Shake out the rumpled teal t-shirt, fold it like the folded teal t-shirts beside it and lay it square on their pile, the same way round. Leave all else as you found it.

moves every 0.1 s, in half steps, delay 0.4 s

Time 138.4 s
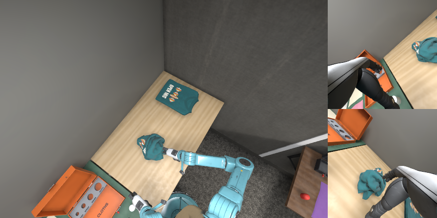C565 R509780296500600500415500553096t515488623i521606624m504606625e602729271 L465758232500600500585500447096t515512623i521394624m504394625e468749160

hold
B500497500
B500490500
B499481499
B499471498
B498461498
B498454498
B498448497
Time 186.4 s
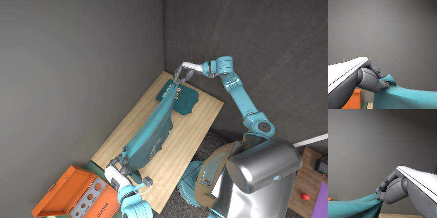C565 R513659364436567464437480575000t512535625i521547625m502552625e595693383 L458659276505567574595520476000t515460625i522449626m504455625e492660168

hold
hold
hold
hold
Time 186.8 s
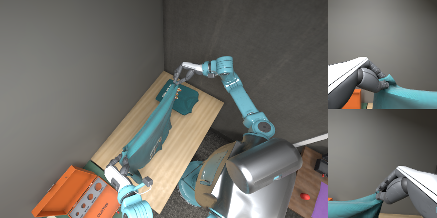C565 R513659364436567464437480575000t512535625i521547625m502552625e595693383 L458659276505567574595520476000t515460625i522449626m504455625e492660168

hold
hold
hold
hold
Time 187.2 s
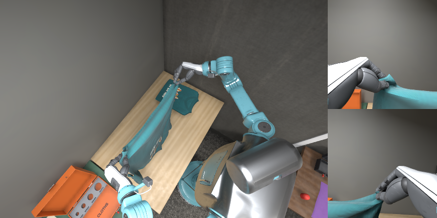C565 R513659364436567464437480575000t512535625i521547625m502552625e595693383 L458659276505567574595520476000t515460625i522449626m504455625e492660168

hold
hold
hold
hold
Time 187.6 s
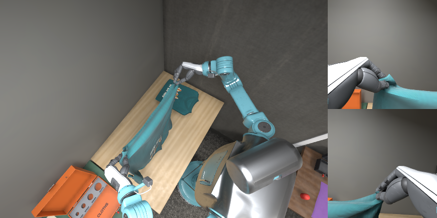C565 R513659364436567464437480575000t512535625i521547625m502552625e595693383 L458659276505567574595520476000t515460625i522449626m504455625e492660168

hold
hold
hold
hold
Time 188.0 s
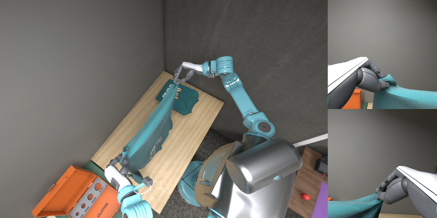C565 R513659364436567464437480575000t512535625i521547625m502552625e595693383 L458659276505567574595520476000t515460625i522449626m504455625e492660168

hold
hold
hold
hold
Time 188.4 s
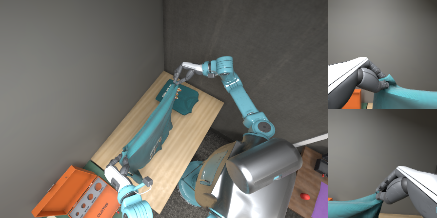C565 R513659364436567464437480575000t512535625i521547625m502552625e595693383 L458659276505567574595520476000t515460625i522449626m504455625e492660168

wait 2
R498500500510498504500 L494500496499502512500
R498500500522496509500 L490500492499504526500
R496500500528494509500 L488500489497504530500
R496500500530494509500 L489498487497504530500
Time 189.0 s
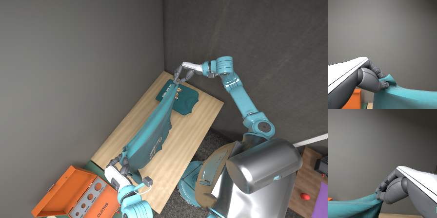C565 R513659364436567464437480575000t512535625i521547625m502552625e595693383 L458659276505567574595520476000t515460625i522449626m504455625e492660168

R496500502530496511500 L489500487497506530500
R498500502528496511500 L489500487497506530500
R498500500528496509500e522508505 L489500487497504530500
R502486498526496509500 L495488488499504528500
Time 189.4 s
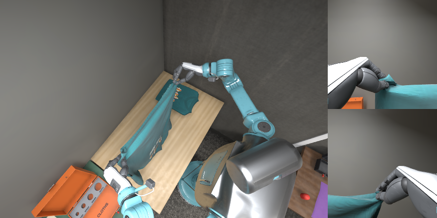C565 R512659364433568471436468570000t512535625i521547625m502552625e596695383 L456659275496568573591533473000t515460625i522449626m504455625e492662166

R523422487516498507500 L517422479499502516500
R537354478 L533354474
R506338498 L504340494
R457356528 L459356526
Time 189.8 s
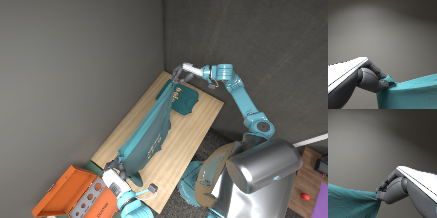C565 R511659365429568483437449559000t512535625i521547624m502552625e600697384 L454659272484568571580551469000t515460625i522449626m504455625e493666163

R426380547 L428378549
R417498552 L417498552e480480553
R424644551 L422642544e470552495
R473708521 L471706511e479594443
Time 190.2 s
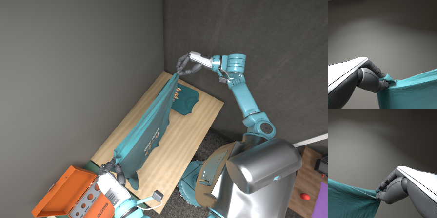C565 R514631363427567487438443554000t512535625i521547624m502552625e588674379 L455631270480567571576557468000t515460625i522449626m504455625e493653172

R541692476 L539694472e504602412
R587632446 L585634446
R591492442e532504507 L591490444
R574358455e431420487 L574360453
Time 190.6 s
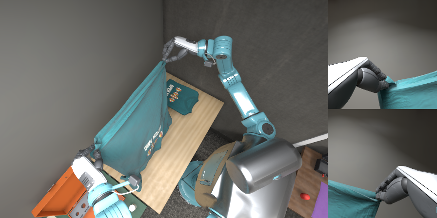C565 R499634373427567487438444554000t512535625i521547624m502552625e584679379 L441634279480568571576556468000t515460625i522449626m504455625e490653178

R523320485 L523324483
R465348518 L467348518
R434364543 L434364543e494410590
R426452551 L424452549e487456565
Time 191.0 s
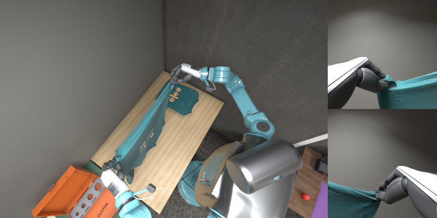C565 R512657365426566487439442555000t512535625i521547624m502552625e599697384 L453657271479567572576557469000t515460625i522449626m504455625e492668163

R425602553 L420600546e471534513
R450702536 L445702525e472588461
R510716494e571684531 L507718488e494606422
R552660468e581636516 L550664466e512590422
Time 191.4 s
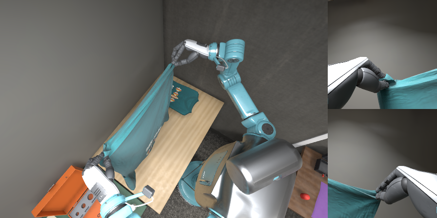C565 R508623367428568486437444554000t512535625i521547624m502552625e582672376 L450623273481568571576556467000t515460625i522449626m504455625e493650176

R545576472 L545578472
R516520491 L519522489
R496506504500498498500
hold
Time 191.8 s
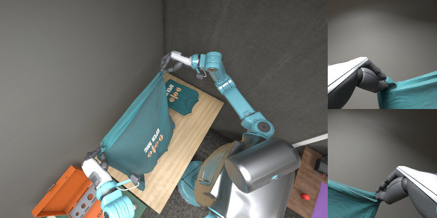C565 R499654373427567487438444555000t512535625i521547624m502552625e587697380 L440654279480568571576556468000t515460625i522449626m504455625e489663171

R502500500
hold
hold
hold
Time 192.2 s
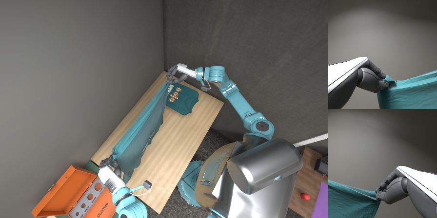C565 R504664369427567486438443554000t512535625i521547624m502552625e594706381 L446664276480567571576557468000t515460625i522449626m504455625e490669166

hold
hold
hold
L500500498
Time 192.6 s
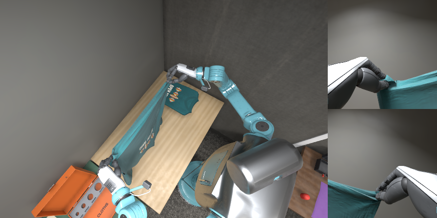C565 R505664369427567486438443554000t512535625i521547624m502552625e594706381 L447663275480567571576557468000t515460625i522449626m504455625e490669166

hold
hold
hold
hold
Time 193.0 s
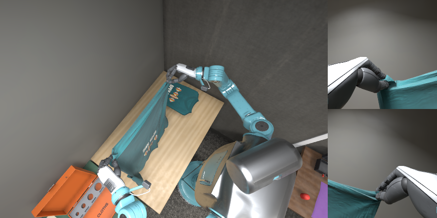C565 R505664369427567486438443554000t512535625i521547624m502552625e594706381 L446664276480567571576557468000t515460625i522449626m504455625e490669166

hold
hold
hold
hold
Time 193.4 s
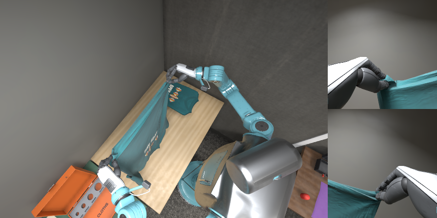C565 R505664369427567486438443554000t512535625i521547624m502552625e594706381 L446664275480567571576557468000t515460625i522449626m504455625e490669165

hold
hold
hold
hold
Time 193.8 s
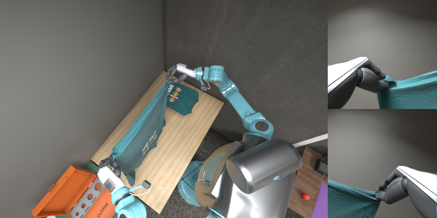C565 R505664369427567486438443554000t512535625i521547624m502552625e594706381 L446664275480567571576557468000t515460625i522449626m504455625e490669165

hold
hold
hold
hold
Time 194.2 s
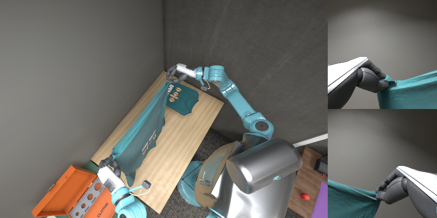C565 R505664369427567486438443554000t512535625i521547624m502552625e594706381 L446664275480567571576557468000t515460625i522449626m504455625e490669165

hold
hold
hold
hold
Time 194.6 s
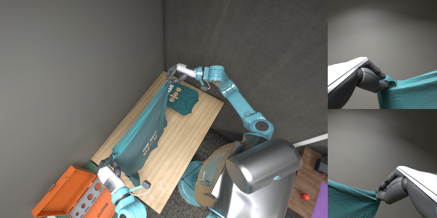C565 R505664369427567486438443554000t512535625i521547624m502552625e594706381 L446664275480567571576557468000t515460625i522449626m504455625e490669165

hold
hold
hold
hold
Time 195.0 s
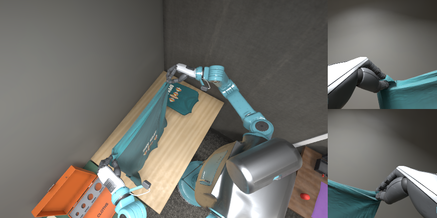C565 R505664369427567486438443554000t512535625i521547624m502552625e594706381 L446664275480567571576557468000t515460625i522449626m504455625e490669165

hold
hold
hold
R469498521 L467500520
